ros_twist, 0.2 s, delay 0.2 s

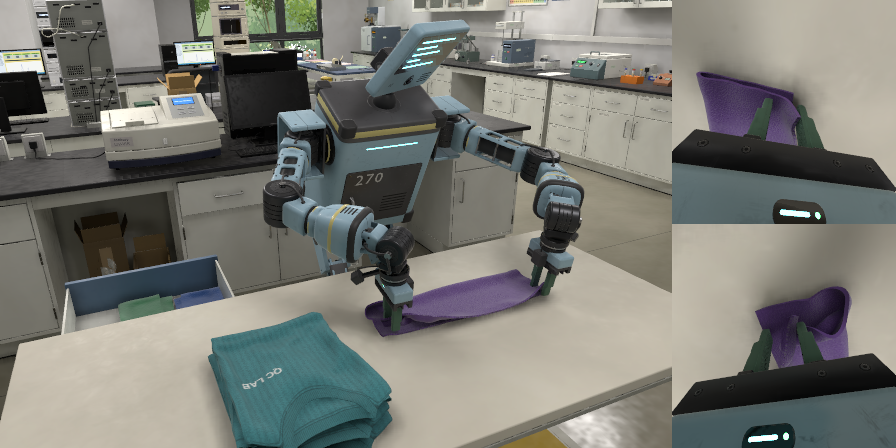R 575 -218 828, -13 4 -99, -99 7 14, 35. L 590 217 823, -14 -5 -99, 99 -1 -14, 32. Base. Camera 1538 -740 1516, -86 35 -37, 38 92 -3

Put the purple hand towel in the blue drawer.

right_twist: {linear: {x: 0.014, y: -0.002, z: 0.027}, angular: {x: 0.00, y: 0.00, z: 0.00}}
right_gripper: {position: 0.044}
left_twist: {linear: {x: 0.020, y: 0.002, z: 0.027}, angular: {x: 0.00, y: 0.00, z: 0.00}}
left_gripper: {position: 0.036}
cmd_vel: {linear: {x: 0.000, y: 0.000}, angular: {z: 0.00}}
